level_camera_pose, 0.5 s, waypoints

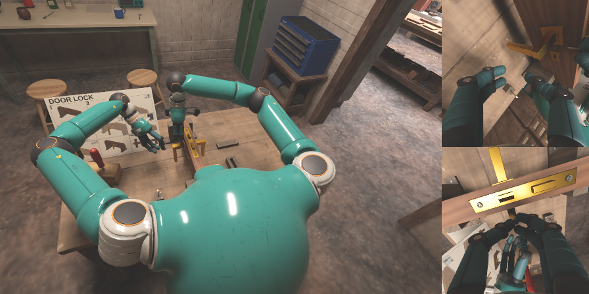R -103 644 612, 1 99 -10, 14 -10 -98, 0, tips 0 -9 145, 12 9 147, -12 5 145. L -187 709 591, 57 79 -22, 74 -61 -30, 30, tips 0 24 145, 12 -23 147, -12 -23 147. Base. Camera 856, 8 75 66, 99 -11 0
R474661403501599490514490402000t500500500i500500500m500500500 L453677398557579478574439470030t500500500i500500500m500500500 B500500500

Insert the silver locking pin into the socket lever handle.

R474666403500599490514490402000t500504498i500493497 Lt500501500m500499500
